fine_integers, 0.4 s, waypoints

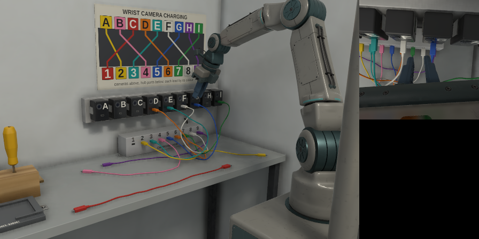R 650 -74 223, 44 7 -89, 17 -99 1, 19. Camera -347 766 401, 78 -59 -21, -60 -80 2
64954,-7360,22275,-30200,-2644,-7127,1869

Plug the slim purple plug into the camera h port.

59358,8268,20547,-27857,-8983,-6990,2169
